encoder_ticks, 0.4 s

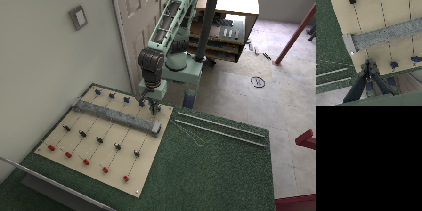R joints -37 19 -41 105 14 61 170, 478 21 59, 0 -1 -100, 1 -100 1, 0. Torso joints 236. Base. Camera 873 201 644, -58 -23 -78, -35 94 -2
1632,2269,1586,3244,2206,2737,3985,0,236,0,0,2048

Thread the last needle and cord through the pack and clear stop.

1659,2305,1597,3199,2232,2753,3966,0,236,0,0,2048
